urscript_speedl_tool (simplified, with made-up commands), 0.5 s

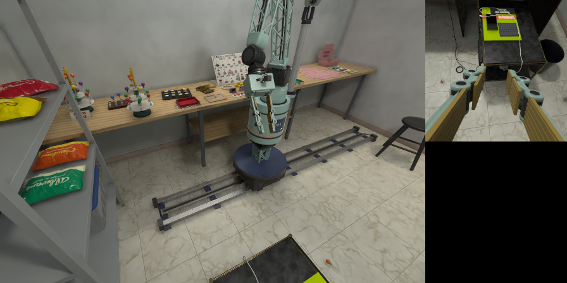R 237 444 717, 14 75 -65, -97 -1 -23, 40. Base. Camera 1419, -1 59 81, 100 2 0

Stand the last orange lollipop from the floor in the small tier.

speedl(in_tool([-0.001, -0.165, 0.173, 0.16, -0.05, -0.19]), a=5)
rq_move(197)
set_base([0.000, 0.000, 0.000])
